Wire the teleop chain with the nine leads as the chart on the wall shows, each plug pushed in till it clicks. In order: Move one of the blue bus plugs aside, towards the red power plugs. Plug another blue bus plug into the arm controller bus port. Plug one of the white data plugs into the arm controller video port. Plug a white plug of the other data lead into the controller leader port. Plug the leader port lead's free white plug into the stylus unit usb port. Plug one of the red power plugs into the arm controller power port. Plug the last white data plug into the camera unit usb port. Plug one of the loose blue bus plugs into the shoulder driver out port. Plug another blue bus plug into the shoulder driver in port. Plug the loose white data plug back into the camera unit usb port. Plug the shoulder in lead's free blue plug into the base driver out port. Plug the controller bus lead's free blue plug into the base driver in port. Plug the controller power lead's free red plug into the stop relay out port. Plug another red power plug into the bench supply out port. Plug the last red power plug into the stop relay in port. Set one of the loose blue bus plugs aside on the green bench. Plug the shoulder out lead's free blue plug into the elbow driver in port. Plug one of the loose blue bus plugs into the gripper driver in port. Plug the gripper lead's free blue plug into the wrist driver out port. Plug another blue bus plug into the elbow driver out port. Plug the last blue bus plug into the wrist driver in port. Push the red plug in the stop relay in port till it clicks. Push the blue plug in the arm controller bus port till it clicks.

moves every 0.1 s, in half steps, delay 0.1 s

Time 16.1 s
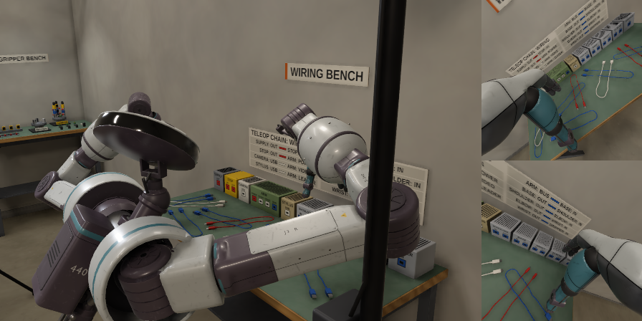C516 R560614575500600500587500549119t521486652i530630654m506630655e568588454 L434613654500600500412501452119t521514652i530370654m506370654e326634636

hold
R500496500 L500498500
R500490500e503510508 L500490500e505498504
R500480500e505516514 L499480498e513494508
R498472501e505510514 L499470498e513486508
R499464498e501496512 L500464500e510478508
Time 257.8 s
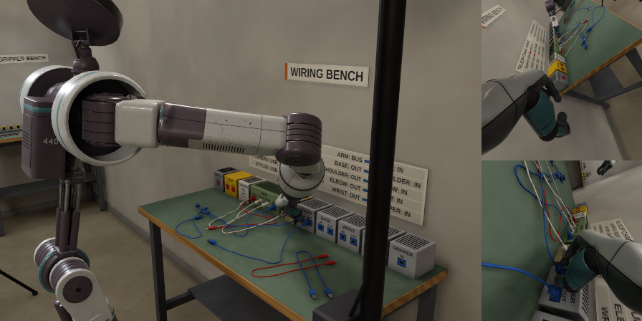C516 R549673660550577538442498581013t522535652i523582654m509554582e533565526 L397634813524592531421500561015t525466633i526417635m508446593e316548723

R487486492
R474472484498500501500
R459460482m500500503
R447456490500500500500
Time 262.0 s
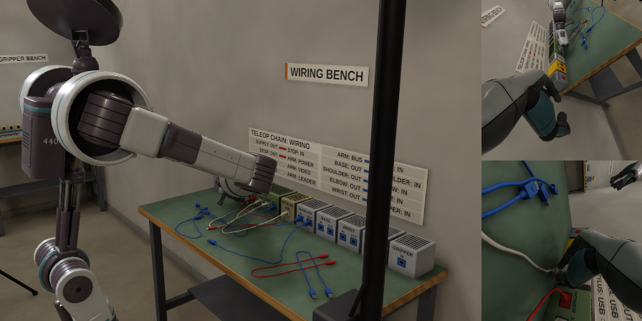C516 R493679726558567546440498580000t521544653i524573655m508554593e507602578 L397634813524592531421500561015t525466633i526417635m508446593e316548723

hold
hold
Rt503499501
hold
Ri500500499
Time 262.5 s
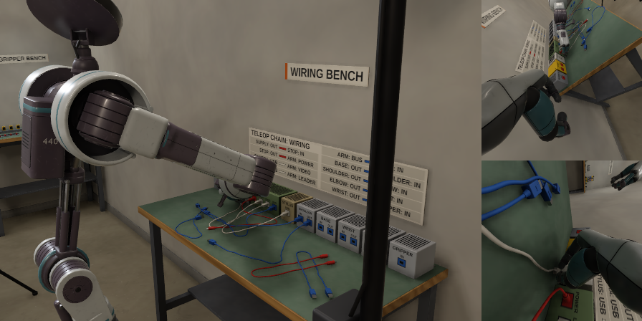C516 R493680725559566546440498580000t520544653i524573655m508554593e507604577 L397634813524592531421500561015t525466633i526417635m508446593e316548723

hold
hold
R501504502t504499500
hold
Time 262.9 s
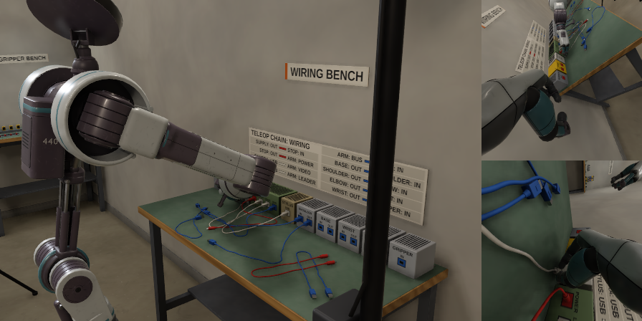C516 R493680725559566546440498580000t520543653i524573654m508554593e507604577 L397634813524592531421500561015t525466633i526417635m508446593e316548723

hold
Ri500500501
Rt504501501
Rt502503500i500498500
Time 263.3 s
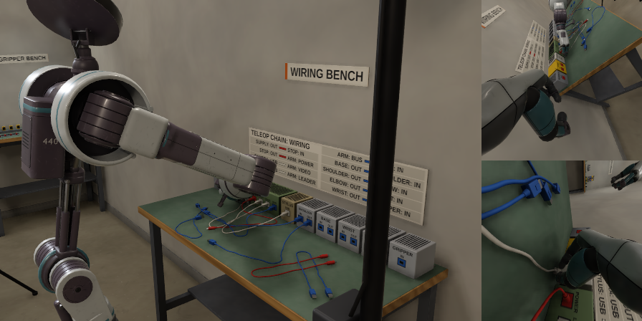C516 R493680726559566546440498580001t520542653i524573655m508554593e507604577 L397634813524592531421500561015t525466633i526417635m508446593e316548723

Ri500497499m500500499
R494504499t502507498i501493498m500500497
R484504501t501502500i500499500m500500499
R474504501t502505499i501496499m500500499
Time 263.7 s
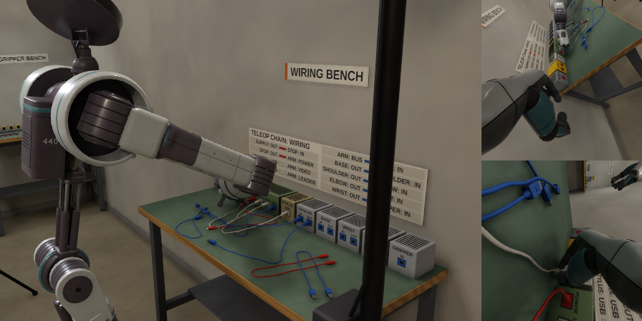C516 R492680725559566546440498580000t520545653i524570654m508555592e507604577 L397634813524592531421500561015t525466633i526417635m508446593e316548723

R470504501t503506499i501496499m500500497
R468504500t503500500i500502500m500500501
R500500500t503498501i499504501
Rt504497501
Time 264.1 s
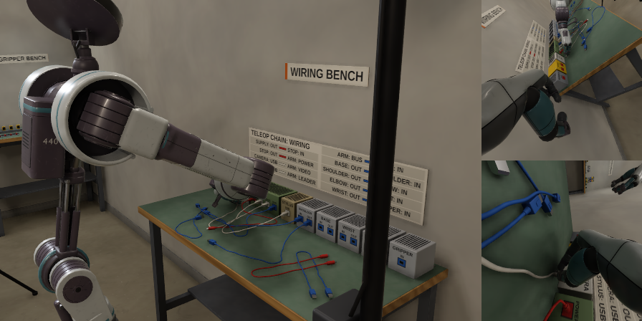C516 R487680726559566546439498580000t519546653i525569654m508554591e505606578 L397634813524592531421500561015t525466633i526417635m508446593e316548723

Rt505498501
hold
hold
hold
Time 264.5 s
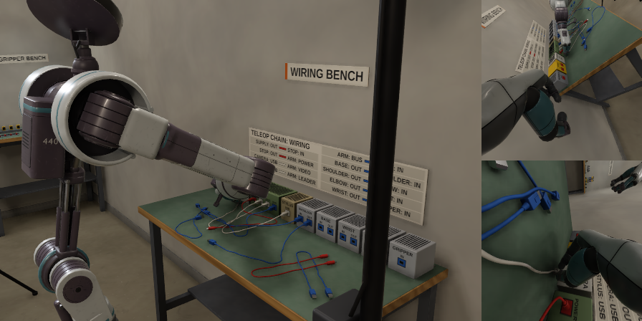C516 R489679726559566546440498580000t521546653i524571655m508554593e506605577 L397634813524592531421500561015t525466633i526417635m508446593e316548723

R496504501t504498501
R486504500
R477506499t504498501
R474504498
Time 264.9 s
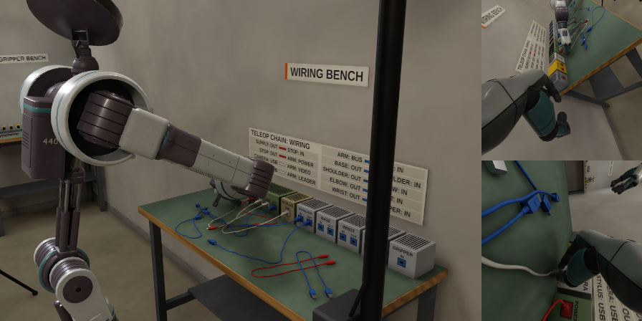C516 R487679726559566546440498580000t520544654i524571655m508554593e505606578 L397634813524592531421500561015t525466633i526417635m508446593e316548723

R473504499t505500500
R471504500t505501499
R472504502t506502499
R474504501t506503499
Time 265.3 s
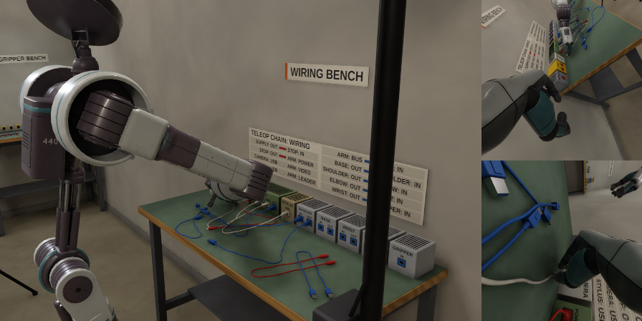C516 R482679725559566546440498580001t520542654i524571655m508554593e504607578 L397634813524592531421500561015t525466633i526417635m508446593e316548723

R480504499t506504499
R487504499t505505499
hold
Rt505505500
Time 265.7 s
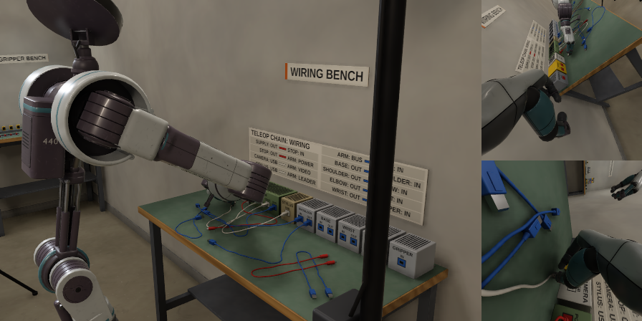C516 R479679725559566546440498580000t521543653i524571655m508554593e503609578 L397634813524592531421500561015t525466633i526417635m508446593e316548723

Rt505504500
Rt505504500
hold
Rt505503499i500501500
R498490501t505498499i499505500
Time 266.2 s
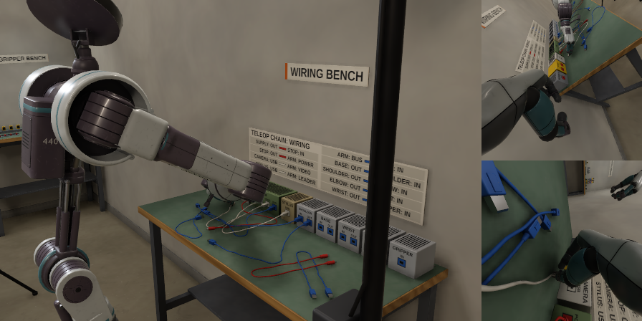C516 R479679725559566546440498580000t521545654i524571655m508554593e503609578 L397634813524592531421500561015t525466633i526417635m508446593e316548723

R497472499t505494499i499508500
R501452494t504489500i499510500
R504442485t497490500
R509438474t496494500
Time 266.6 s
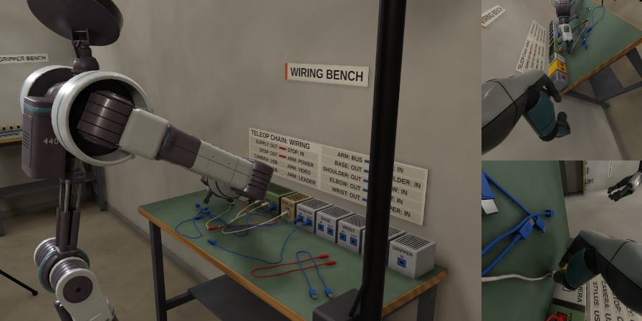C516 R479674725559566546439498580007t526539653i523579655m508554593e505606578 L397634813524592531420500561015t525466633i526417635m508446593e316548723

R512440468t496498500e536458475
R511452471
R508466480
R502484489
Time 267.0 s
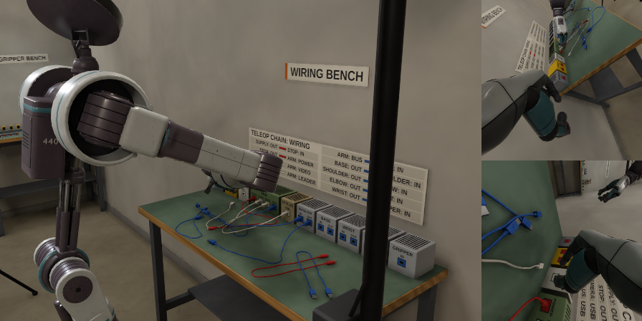C516 R481662719559566546439498580014t522534653i523582655m509554593e512598573 L397634813524592531421500561015t525466633i526417635m508446593e316547723

hold
hold
hold
R515496483498504501500 L513504487500498500500
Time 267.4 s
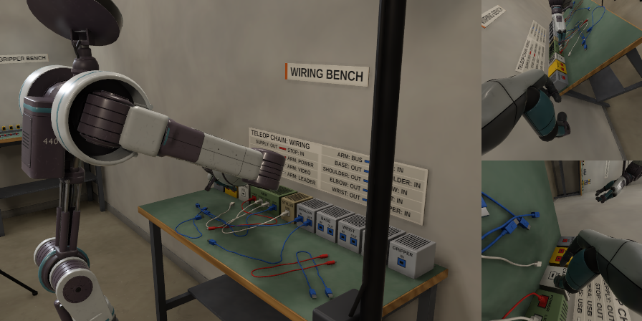C516 R481660718559566546439498580014t522534653i523582655m509554593e513597572 L397634813524592531420500561015t525466633i526417635m508446593e316548723

R533492463498508501500 L525508473502496499500
R553486440498510504500 L541510458
R567482424496514505500e538480428 L551512446501498494500
R583476408496516508500e543470413 L563516433500502483500
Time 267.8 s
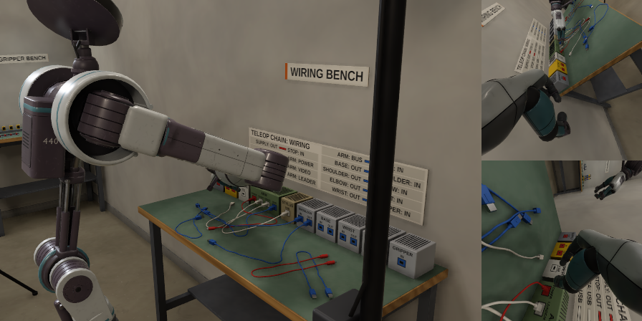C516 R487658712560568543443498582014t522534653i523582655m509554593e516596565 L401636809523592532419500559015t525467633i526417635m508446593e313547722

R590478401496518508500e540468403 L571522423499504474500
R595474397496520508500e536466396 L580526412500500468500
R594476396496520508500e530464398 L589530403501490466500
R594476393496520508500e527464397 L595534397503482472500
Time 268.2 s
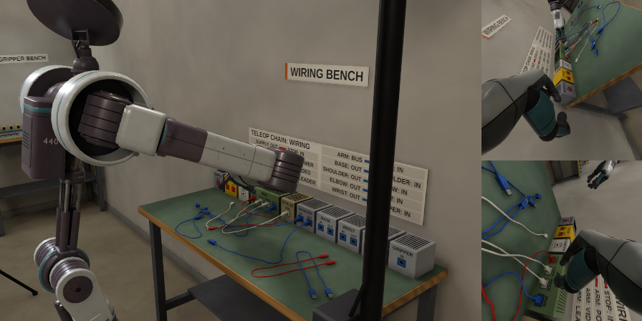C516 R505654692561572534453498588014t522534653i523582655m509554593e525590546 L417639794537587532420511560015t525467633i526417635m508446593e308550720

R594476393496520508500e523462398 L596534396503480479500
R597474393494520509500 L598534395501478487500
R598472395496520508500 L600536398502478492500
R598476395497520509500 L600538398501478497500
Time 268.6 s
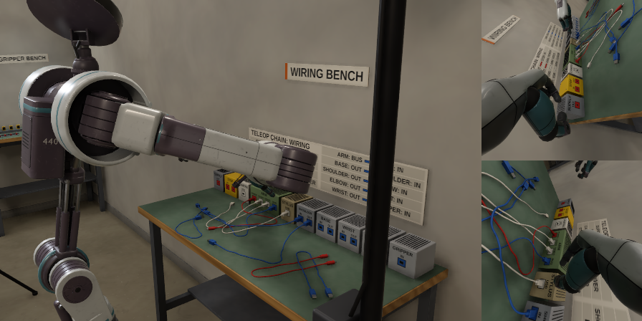C516 R524649670561576523466498594014t522534653i523582655m509554593e530583525 L437646774544581539415523548015t525467633i526417635m508446593e306553719

R595480394497520509500e500458403 L600544398502480503500
R595478394497520509500e498454407 L603542399503480508500
R597478393497520509500e493456411 L603542399505482514500e627478530
R596488392497520509500e488464414 L600548401506486523500e649476527
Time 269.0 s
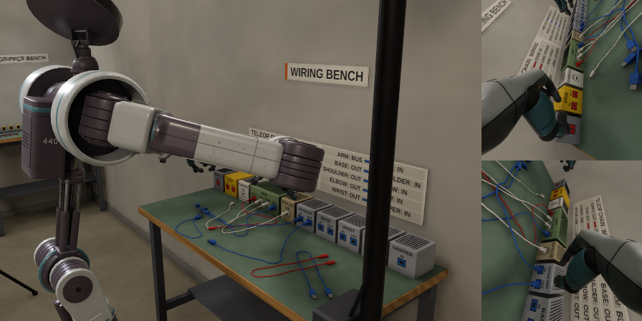C516 R544644648559580514479498598014t522534653i523582655m509554593e530574505 L458653754536581546409521535015t525467633i526417635m508446593e320553724

R597482393498520508500e486464418 L597544405509490528500e654486517
R597484393498520508500e483466425 L584540417507494524500e631506508
R596486392498520508500e482468430 L565538429506496515500e602518501
R594484393498520508500e480470434 L548524450e568518497
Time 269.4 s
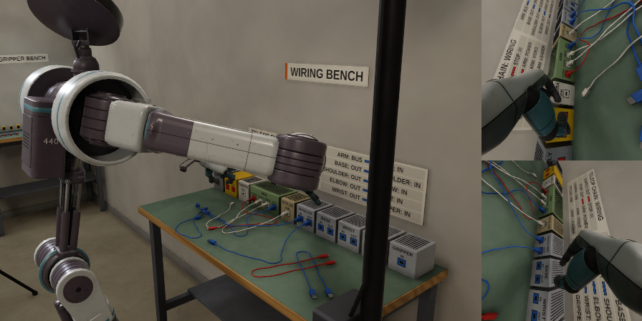C516 R564641626555584505493499600014t522534653i523582655m509554593e527567487 L477663736519583552404505528015t525467633i526417635m508446593e349551728

R592484394498520508500e480472441 L534514465503498501500e545516496
R594488393500520510500e479476447 L515508483e521512498
R594490393500520510500e480480453 L504506492e507508500
R597488393501520509500e481482457 Le500502500
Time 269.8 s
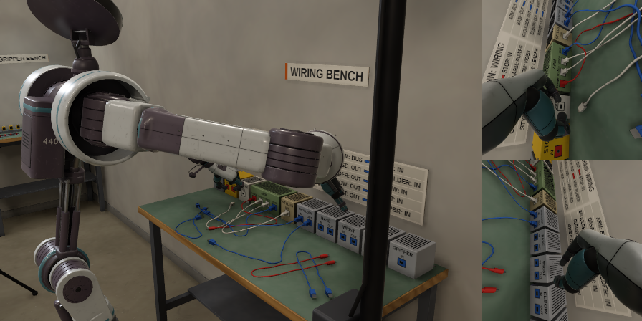C516 R583639604549587497507500600014t522534653i523582655m509554593e523562475 L484666728516583554404502527015t525467633i526417635m508446593e359554728

R597488393500520507500e484484465
R594490393500520507500e485488471
R590490398501518509500e488490479 L500502500
R581488409500516507500
